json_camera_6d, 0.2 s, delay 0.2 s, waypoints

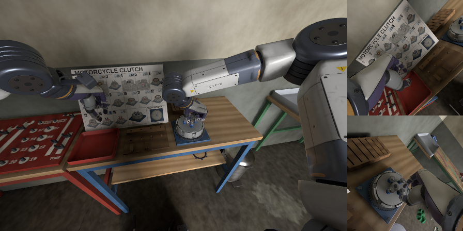R 83 24 540, -1 76 65, 88 -31 37, 11, tips 15 28 125, 15 65 125, 6 43 68, -10 40 62, -22 40 56. L -252 -4 426, 0 76 66, -9 65 -75, 11, tips 15 -28 124, 15 -66 126, 7 -43 74, -10 -40 66, -22 -39 59. Base. Camera 1308, 0 -76 -65
{"right": {"position": [0.083, 0.024, 0.540], "rotation": [-0.484, -0.574, 0.660, 0.875, -0.311, 0.370], "gripper": 0.011, "thumb": [0.015, 0.028, 0.125], "index": [0.015, 0.065, 0.125], "middle": [0.006, 0.043, 0.068], "ring": [-0.010, 0.040, 0.062], "little": [-0.022, 0.040, 0.056]}, "left": {"position": [-0.252, -0.004, 0.426], "rotation": [0.996, 0.057, -0.064, -0.086, 0.653, -0.753], "gripper": 0.011, "thumb": [0.015, -0.028, 0.124], "index": [0.015, -0.066, 0.126], "middle": [0.007, -0.043, 0.074], "ring": [-0.010, -0.040, 0.066], "little": [-0.022, -0.039, 0.059]}, "base": [0.000, 0.000, 0.000]}

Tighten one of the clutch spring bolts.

{"right": {"position": [0.083, 0.016, 0.534], "rotation": [-0.484, -0.574, 0.660, 0.875, -0.311, 0.370], "gripper": 0.010, "thumb": [0.015, 0.029, 0.125], "index": [0.015, 0.064, 0.125], "middle": [0.006, 0.043, 0.071], "ring": [-0.010, 0.040, 0.066], "little": [-0.021, 0.039, 0.060]}, "left": {"position": [-0.252, -0.005, 0.426], "rotation": [0.996, 0.058, -0.069, -0.090, 0.650, -0.754], "gripper": 0.012, "thumb": [0.015, -0.027, 0.125], "index": [0.015, -0.066, 0.126], "middle": [0.007, -0.043, 0.073], "ring": [-0.010, -0.040, 0.065], "little": [-0.021, -0.039, 0.060]}, "base": [-0.001, 0.000, 0.000]}
